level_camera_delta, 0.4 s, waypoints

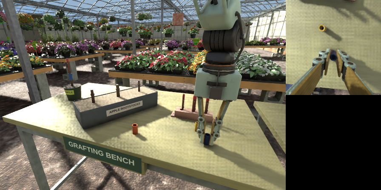R 227 341 459, 0 100 0, 92 0 -38, 18. Camera 1173, -1 36 93, 100 2 0

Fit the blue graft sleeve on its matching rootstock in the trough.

R476462511500500500482
